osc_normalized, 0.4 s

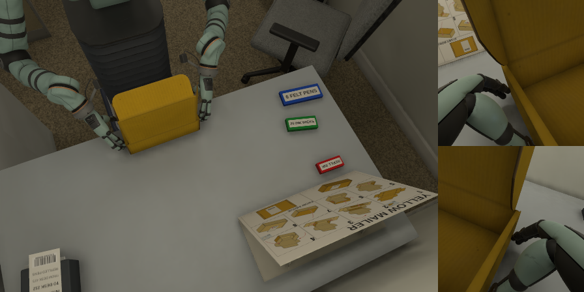R 475 -124 835, 2 49 -87, 100 -4 0, 81, tips 11 -11 103, 17 87 105, 4 90 106. L 475 132 834, 2 -50 -87, -100 -5 0, 81, tips 12 10 103, 17 -89 104, 3 -89 105. Base. Camera 958 -45 1760, -32 20 -93, 39 92 6

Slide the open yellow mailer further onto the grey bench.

[0.245, 0.043, -0.001, 0.000, 0.000, 0.000, -1.00, 0.011, 0.000, 0.002, 0.006, 0.015, -0.004, 0.000, 0.000, 0.000, 0.248, 0.037, -0.002, 0.000, 0.000, 0.000, -1.00, 0.000, 0.000, 0.000, 0.000, 0.000, 0.000, 0.000, 0.000, 0.000, 0.000, 0.000, 0.000]
